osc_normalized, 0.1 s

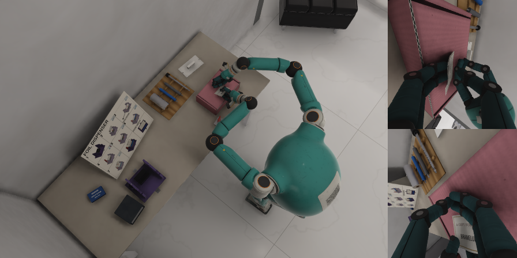R 675 -110 96, 37 57 -73, -39 -62 -68, 0, tips 0 -5 145, 12 3 144, -12 3 146. L 599 -97 109, 81 -3 -59, 59 -2 81, 15, tips 0 17 146, 12 -16 147, -12 -15 146. Base. Camera 128 660 1981, 23 -24 -94, -76 -65 -2

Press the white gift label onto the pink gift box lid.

[0.000, 0.000, 0.000, 0.000, 0.000, 0.000, 1.00, 0.000, 0.000, 0.000, 0.000, 0.000, 0.000, 0.000, 0.000, 0.000, 0.000, 0.000, 0.000, 0.000, 0.000, 0.000, 0.75, 0.000, 0.000, 0.000, 0.000, 0.000, 0.000, 0.000, 0.000, 0.000, 0.000, 0.000, 0.000]
